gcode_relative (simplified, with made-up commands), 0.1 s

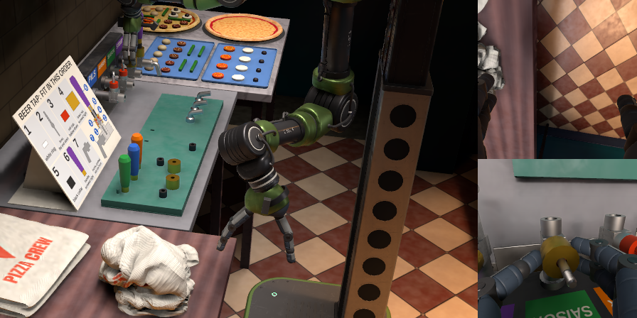R 698 -366 128, -2 23 -97, -9 97 23, 30, tips 0 -24 145, 12 23 146, -12 23 146. L 183 516 103, 10 17 -98, -100 -1 -10, 126, tips 0 75 145, 12 -74 147, -12 -74 147. Base. Camera 107 1697 994, 9 -86 -50, -99 -14 6

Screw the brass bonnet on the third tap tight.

T1 G91 G1 X-0.4 Y0.1 Z-0.2 A0.2 B0.1 C-11.2 S14.6
